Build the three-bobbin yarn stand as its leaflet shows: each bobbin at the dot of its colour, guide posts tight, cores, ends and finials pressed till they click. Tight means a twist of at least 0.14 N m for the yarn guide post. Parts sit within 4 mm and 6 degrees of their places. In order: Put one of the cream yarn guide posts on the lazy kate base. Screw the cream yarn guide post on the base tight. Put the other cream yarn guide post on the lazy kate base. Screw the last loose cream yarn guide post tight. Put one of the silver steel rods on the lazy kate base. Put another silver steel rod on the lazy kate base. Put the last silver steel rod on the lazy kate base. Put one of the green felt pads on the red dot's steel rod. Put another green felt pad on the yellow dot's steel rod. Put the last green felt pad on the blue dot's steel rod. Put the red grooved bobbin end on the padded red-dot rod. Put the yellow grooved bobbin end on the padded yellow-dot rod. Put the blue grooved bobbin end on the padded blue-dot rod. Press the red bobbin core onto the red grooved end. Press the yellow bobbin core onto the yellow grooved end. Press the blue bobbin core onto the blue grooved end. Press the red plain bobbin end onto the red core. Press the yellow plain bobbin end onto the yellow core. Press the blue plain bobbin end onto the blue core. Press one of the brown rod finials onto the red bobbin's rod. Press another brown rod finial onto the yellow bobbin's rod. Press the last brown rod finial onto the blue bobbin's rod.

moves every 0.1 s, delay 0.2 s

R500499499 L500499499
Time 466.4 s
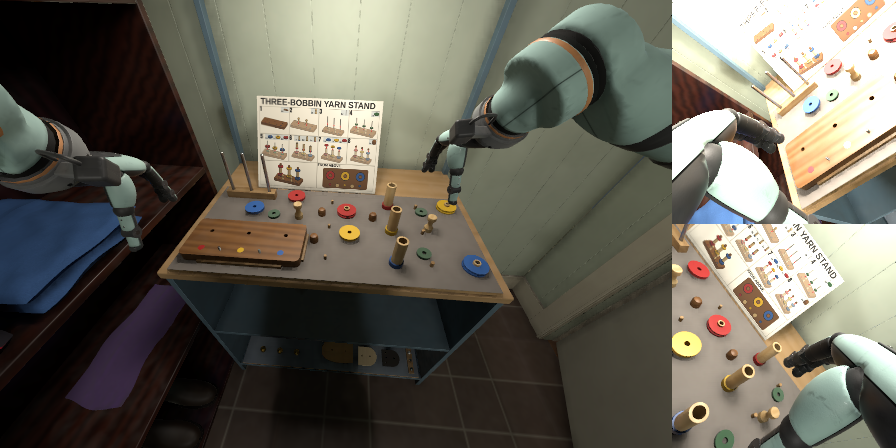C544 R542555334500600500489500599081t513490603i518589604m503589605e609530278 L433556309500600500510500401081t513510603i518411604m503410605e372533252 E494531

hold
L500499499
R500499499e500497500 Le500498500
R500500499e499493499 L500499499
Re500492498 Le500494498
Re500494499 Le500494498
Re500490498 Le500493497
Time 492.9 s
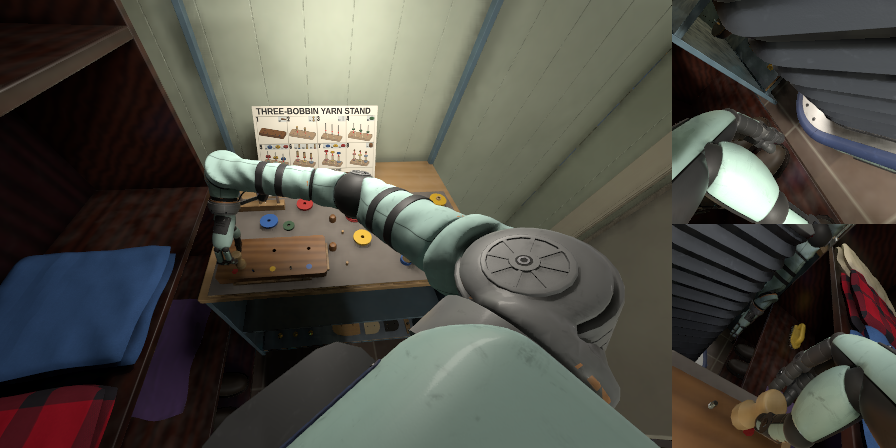C552 R438626324500600500482500402018t513522604i518553605m503552605e509579331 L443744197504596472513472405081t513510603i518411604m503410605e445624170 E464548

hold
hold
R508499499
R515500498
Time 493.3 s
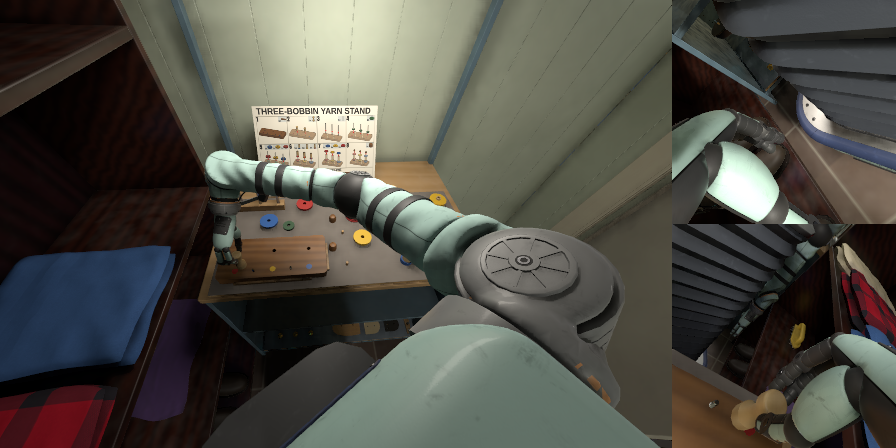C552 R438626324500600500482500402018t512522604i518553605m503552605e509579330 L443744197504596472513472405081t513510603i518411604m503410605e445624170 E464548

R516501498
R513501498
R507502498499500500500
R503504499
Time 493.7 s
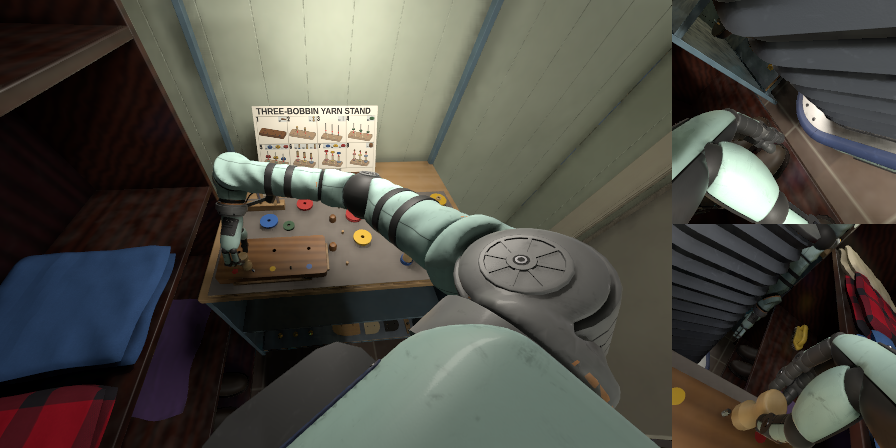C552 R444627323500600500482501402018t512522604i518553605m504553605e516581332 L442743197504596472513472405081t513510603i518411604m503410605e445624170 E464548

R501504499
R501504499
R501504499
R501504499
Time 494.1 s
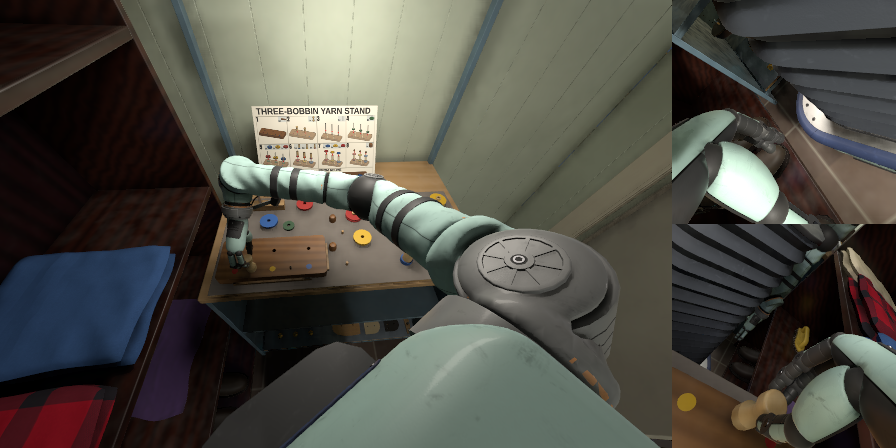C552 R445629323500600500482500402018t512522604i518553605m504553605e516583332 L443744197504596472513472405081t513510603i518411604m503410605e445624170 E464548

R501503499
R501503500
hold
Rt502513496
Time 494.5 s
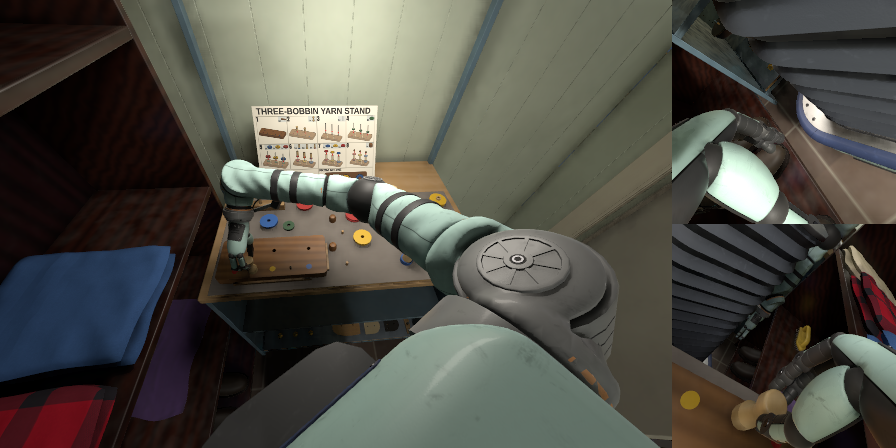C552 R445631323500600500482500402018t512522604i518553605m504553605e516584331 L442743197504596472513472405081t513510603i518411604m503410605e445624170 E464548

hold
hold
R501499500500508500500
R501499500500518500500
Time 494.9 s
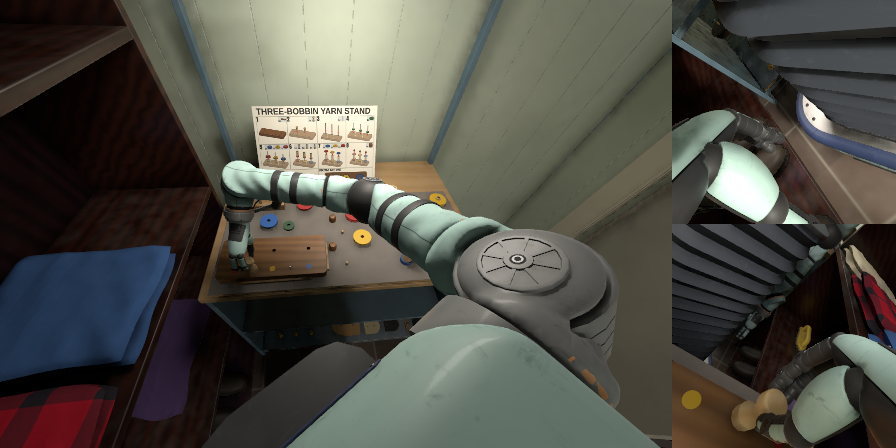C552 R445632323500600500482500402018t512523604i518553605m504553605e516584332 L442744197504596472513472405081t513510603i518411604m503410605e445624170 E464548

R501500500500531500500
R501500500500542500500
R502500501501547501500
R502500501500549501500e536511499
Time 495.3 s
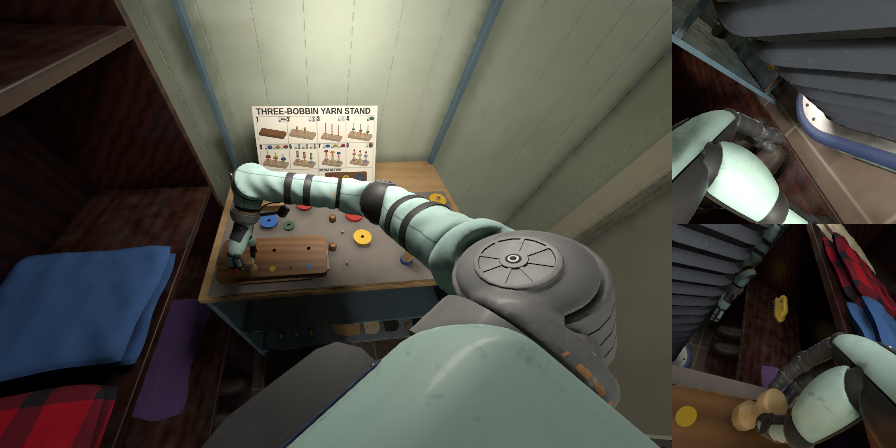C552 R445632323501600500441500419018t512523604i518553605m504553605e527587333 L442744197504596472513472405081t513510603i518411604m503410605e445624170 E464548

R502500501500549501500
R502500500500548500500e522511495
R503500500500548500500
R502500500500549501500
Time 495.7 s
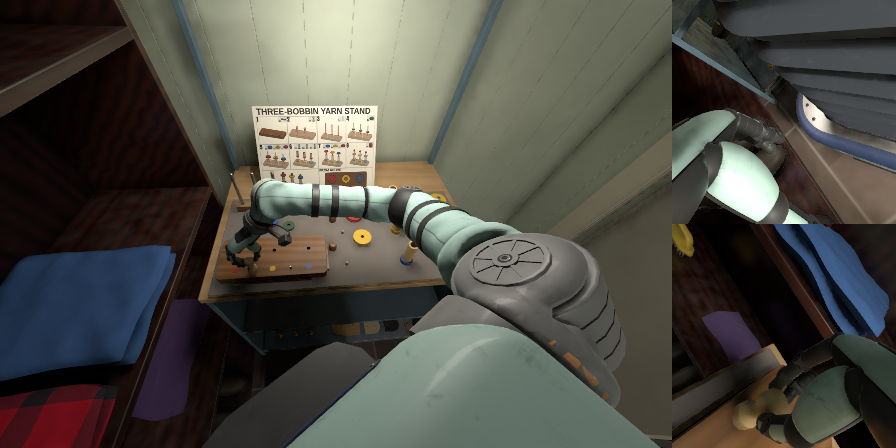C552 R445632324501600500401501489018t512523604i518554605m504553605e540591332 L442743197504596472513472405081t513510603i518411604m503410605e445624170 E464548

R502500500500549501500e495524482
R502500500501549500500
R502500499501549500500
R502500499501545500500
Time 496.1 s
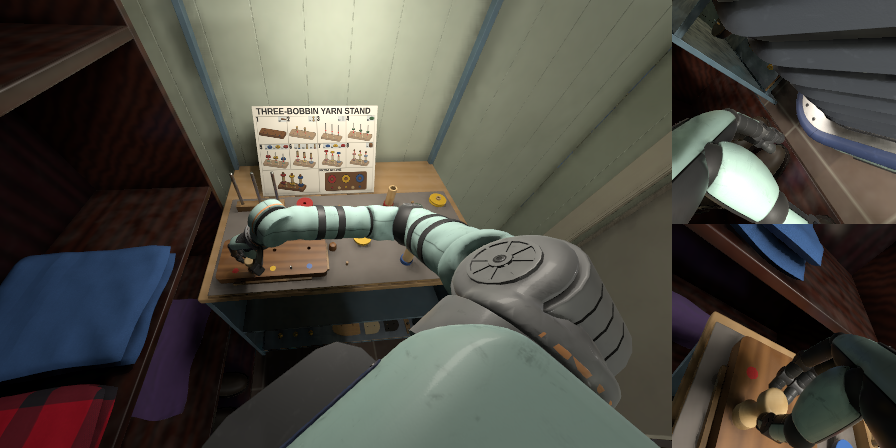C552 R445632324500600499420501559018t513523604i518554605m504553605e537600325 L442744197504596472513472405081t513510603i518411604m503410605e445624170 E464548

R502499499501528500500
R502499499501510500500t502512497
hold
hold
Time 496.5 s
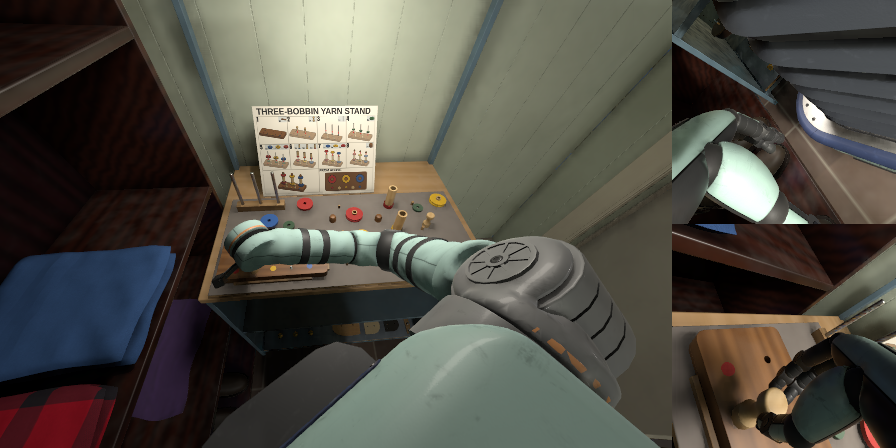C552 R445632324500600500444500583018t513523604i518554605m504553605e530608317 L443744197504596472513472405081t513510603i518411604m503410605e445624170 E464548

R501499499500499500500t501506499i499494499m500497499
R500498498500498500500t499500500i500499500m500501500
R500498498500498500500t499499500i500501500
R500498499500498500500t500498500i500501500m500502500
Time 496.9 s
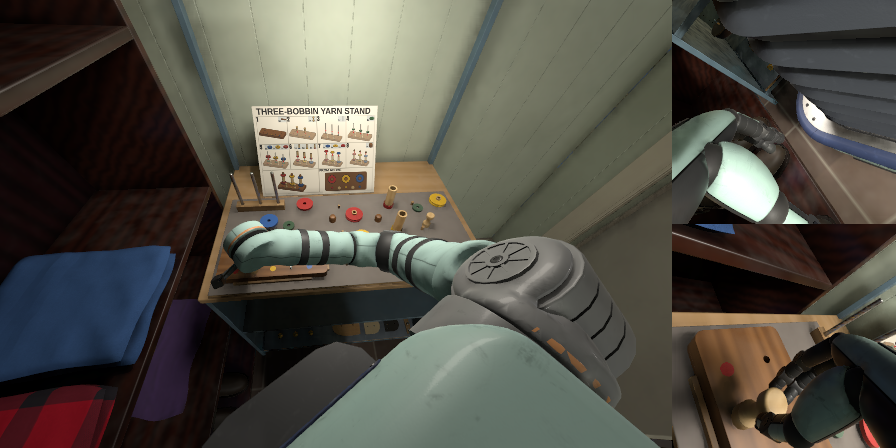C552 R445632323500600500443500582020t513522604i518556606m503554605e530608317 L442744197504596472513472405081t513510603i518411604m503410605e445624170 E464548

R500498499500498500500t500498500i500502500m500502500
R501499499500497500500t500498500
R501499499500492500500t500499500m500501500
R501498500500484500500
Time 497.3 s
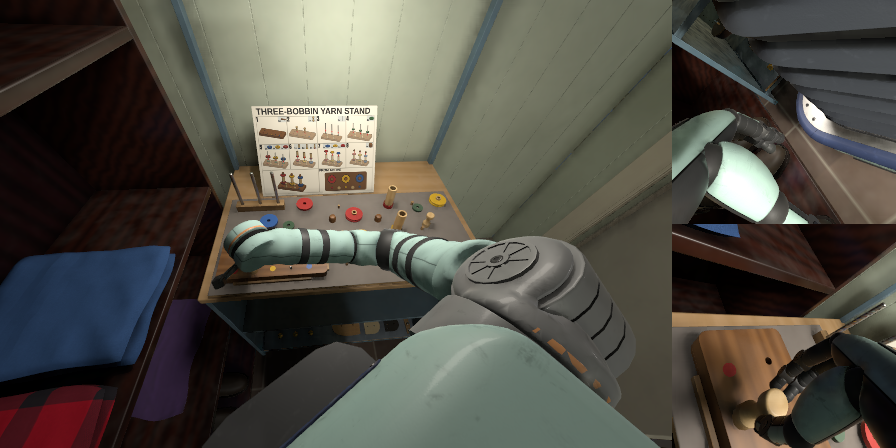C552 R445632323500600500440500580024t512521604i518558606m503556605e530607318 L442744197504596472513472405081t513510603i518411604m503410605e445624170 E464548

R501498500500470500500t500501500
R501499499500458500500i500501500m500502500
R501498500499452500500t501500500
R501498500499451500500t500499500
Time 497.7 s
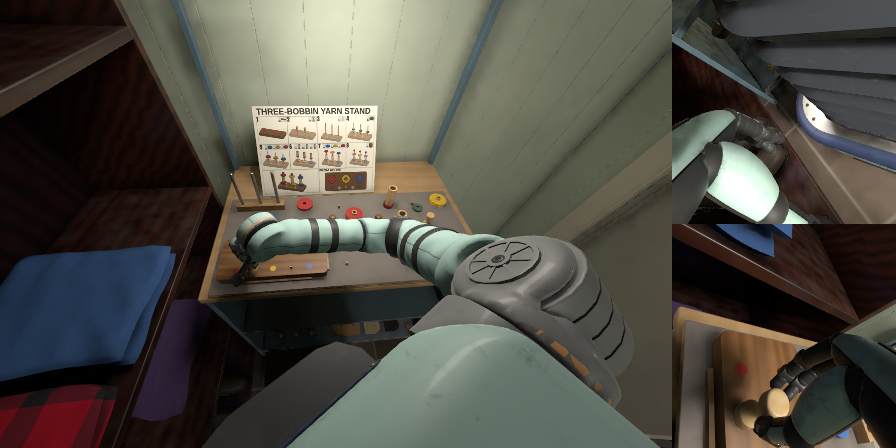C552 R445632323501600501412500548024t512521604i518558606m503557605e537600326 L442744197504596472513472405081t513510603i518411604m503410605e445624170 E464548

R500498500499451501500
R500498500499452501500e495482511
R500498501499452500500
R500498500499451500500
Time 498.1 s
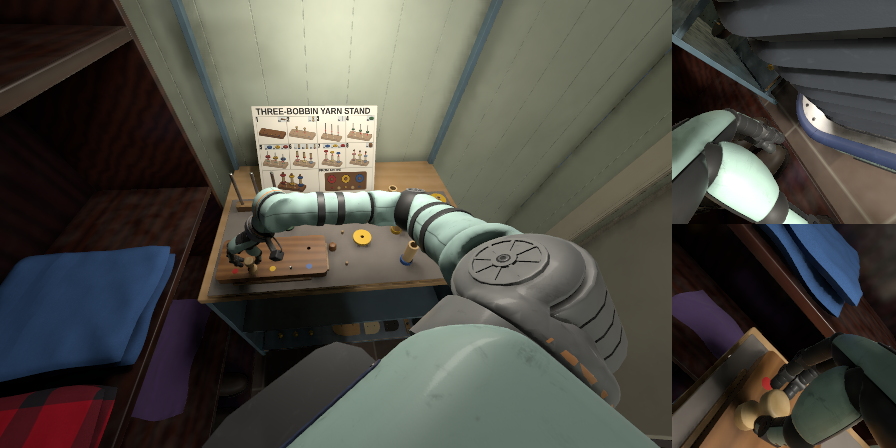C552 R445632323501600501406501466026t513520604i518559606m503559605e539589333 L442744197504596472513472405081t513510603i518411604m503410605e445624170 E464548

R500497499499451500500e469494500
R500498499499451500500
R500498499499451500500
R500497499500451500500
